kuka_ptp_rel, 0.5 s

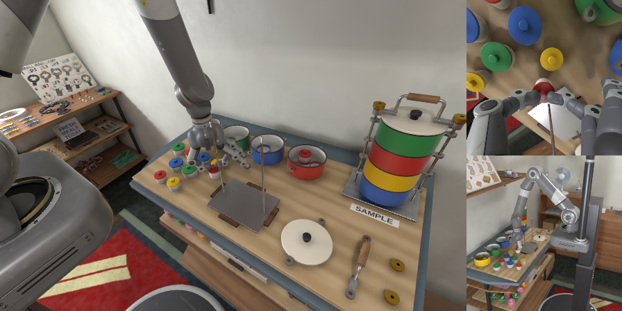R joints 1 41 6 122 -22 20 58, 498 29 85, 1 -2 -100, 73 -68 2, 9, tips 0 -19 157, 30 110 168, 0 14 160, -30 110 168. Torso joints 866. Base. Camera 115 -411 582, 58 52 -62, 60 -79 -11

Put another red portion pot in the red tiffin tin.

PTP_REL {A1 12.69, A2 -0.53, A3 5.19, A4 -10.39, A5 -12.39, A6 11.41, A7 -27.33}
GRIP(0.0)
SET_thumb({thumb_x 0.0, thumb_y 1.1, thumb_z 0.2})
SET_index({index_x 0.0, index_y -10.7, index_z 5.8})
SET_ring({ring_x 0.0, ring_y -9.5, ring_z 5.3})
